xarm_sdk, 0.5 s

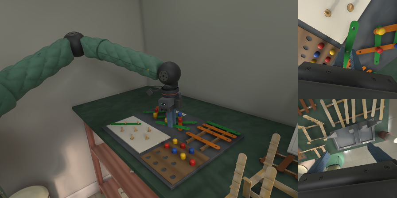R 679 -510 255, 0 0 -100, 0 -100 0, 110. L 730 83 68, 1 0 -100, 92 40 1, 17. Base. Camera 309 -445 422, 49 80 -34, 83 -54 -9
right.set_servo_cartesian([678.6, -510.3, 254.9, -179.9, 0.1, 0.0])
right.set_gripper_position(850)
left.set_servo_cartesian([730.3, 82.8, 68.3, 179.5, 0.1, 113.4])
left.set_gripper_position(134)
base.move(0.0, 0.0, 0.0)

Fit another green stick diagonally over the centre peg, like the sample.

right.set_servo_cartesian([678.6, -510.5, 255.0, -179.9, 0.1, 0.0])
left.set_servo_cartesian([660.3, 170.8, 66.1, 179.7, -0.2, 128.4])
left.set_gripper_position(3)
